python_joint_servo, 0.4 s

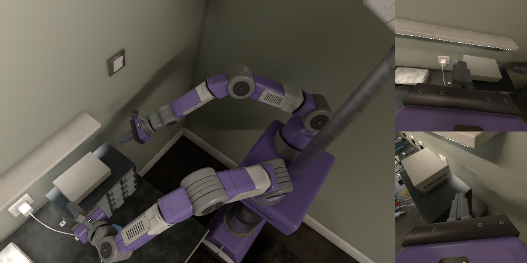R joints -32 78 0 68 138 12 16, 578 307 274, 49 69 -53, 82 -58 0, 0. L joints 52 35 -15 83 89 58 50, 470 614 387, 92 -7 -37, -8 -100 -1, 0. Torso joints 364. Camera 75 722 1392, 22 -49 -84, -79 -59 14
right.servo_j([-0.556, 1.366, 0.006, 1.187, 2.401, 0.201, 0.279])
right.gripper.move(0.000)
left.servo_j([0.900, 0.605, -0.263, 1.445, 1.549, 1.016, 0.870])
left.gripper.move(0.000)
torso.move(0.364)

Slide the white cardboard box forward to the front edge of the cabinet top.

right.servo_j([-0.745, 1.423, -0.160, 1.142, 2.631, 0.214, 0.311])
left.servo_j([0.905, 0.940, -0.312, 0.947, 1.399, 1.014, 1.132])
